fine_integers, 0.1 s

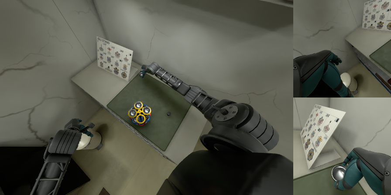R 635 -493 948, 25 24 -94, 74 -67 2, 32, tips 15 13 125, 14 77 125, 6 44 67, -10 41 59. L 527 102 1107, 0 0 -100, -100 0 0, 96, tips 15 12 123, 21 -106 124, 4 -106 125, -13 -107 122. Base. Camera 201 -48 1673, 29 -35 -89, -76 -65 0
63533,-49325,94775,-27238,-12070,-4962,3245,1528,1301,12456,1442,7735,12508,608,4357,6692,-1044,4108,5897,52667,10213,110689,22206,-22208,-5,9600,1504,1197,12309,2111,-10564,12424,395,-10618,12530,-1256,-10690,12154,0,0,0

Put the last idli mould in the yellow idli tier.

60224,-45449,96353,-25879,-14191,-4725,1750,1626,3089,12247,1626,6088,12250,607,4357,6440,-1043,4162,5738,52655,10224,110682,22214,-22209,-2,9600,1502,1195,12310,2112,-10562,12425,396,-10616,12531,-1257,-10690,12154,-22,-3,1
